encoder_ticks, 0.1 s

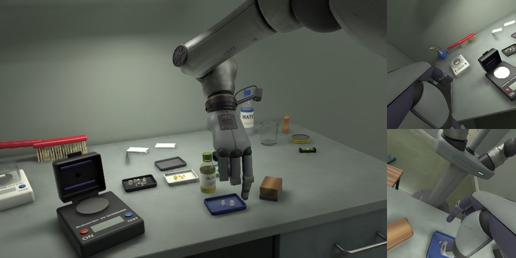R joints -4 62 58 0 91 -143, 523 -210 55, 3 -2 -100, -88 46 -3, 18, tips 17 24 137, 25 81 139, 5 36 99, -11 31 88. L joints -10 17 118 -67 24 62, 544 223 254, 0 0 -100, -100 0 0, 106, tips 17 12 136, 28 -115 137, 6 -116 138, -18 -116 134. Camera 61 188 359, 80 -52 -29, -56 -83 -4
2005,2752,2708,2046,3084,424,18,17,24,137,25,81,139,5,36,99,-11,31,88,1931,2238,3386,1283,2322,2749,106,17,12,136,28,-115,137,6,-116,138,-18,-116,134

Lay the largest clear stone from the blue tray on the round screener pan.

2008,2757,2702,2053,3079,436,4,17,34,137,24,67,139,5,37,98,-11,31,88,1931,2238,3386,1283,2322,2749,106,17,12,136,28,-115,137,5,-116,138,-18,-116,134
